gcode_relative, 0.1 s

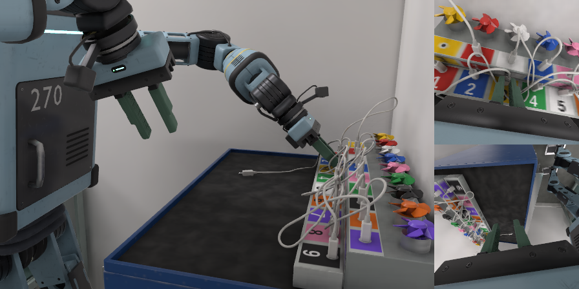R 361 -196 197, 22 45 -87, -96 -5 -27, 30. L 626 202 55, 72 -4 -70, -6 -100 0, 11. Base. Camera 575 -730 310, -22 94 -24, 97 23 0

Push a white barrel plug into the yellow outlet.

T2 G91 G1 X0.0 Y0.0 Z0.0 A0.0 B0.0 C0.0 S0.2
